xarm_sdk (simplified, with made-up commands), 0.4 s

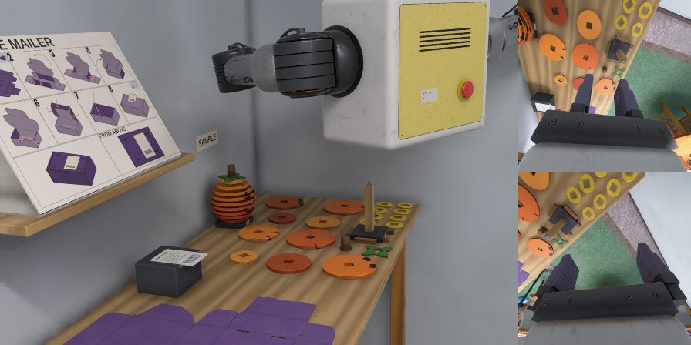R 324 -428 320, 0 0 -100, 0 -100 0, 94. L 390 -212 362, 6 -9 -99, -82 -57 0, 36. Base. Camera -757 949 592, 77 -59 -24, -61 -79 -5
right.set_servo_cartesian([324.3, -427.8, 319.5, -180.0, -0.1, 0.1])
right.set_gripper_position(850)
left.set_servo_cartesian([389.6, -212.1, 362.4, -179.9, -6.0, -55.5])
left.set_gripper_position(327)
base.move(0.0, 0.0, 0.0)

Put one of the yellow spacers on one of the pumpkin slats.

right.set_servo_cartesian([323.3, -427.1, 318.9, -180.0, 0.0, 0.1])
left.set_servo_cartesian([388.9, -211.5, 362.2, -180.0, -6.0, -55.5])
base.move(2.2, -4.5, -3.0)
